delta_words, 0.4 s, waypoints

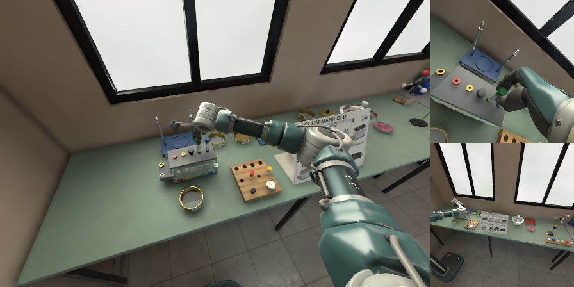R -75 495 495, -4 100 -1, -28 0 96, 8, tips 16 36 124, 24 60 126, 6 57 126, -10 43 56, -22 42 50. Base. Head -12 46. Camera 702, 0 72 69, 100 0 0

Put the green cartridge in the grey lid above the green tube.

R down 3 near 1 tipaway 0 open 7t500495500i500505500m500506500r500500501l500500500 B500499500 E501500
